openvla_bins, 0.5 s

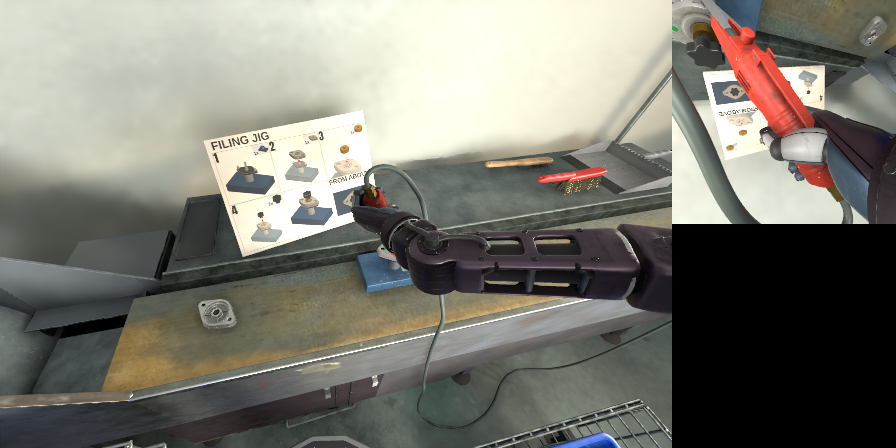R 76 -63 499, 10 -83 55, -76 29 58, 0, tips 46 51 79, 22 44 97, 6 25 75, -6 23 78, -16 30 77. Base. Head 22 45. Camera 572, 0 -71 -71

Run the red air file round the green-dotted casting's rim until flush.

128 128 127 127 126 127 0 128 128 128 128 128 128 128 128 128 128 128 128 128 128 128 128 128 128 128 128
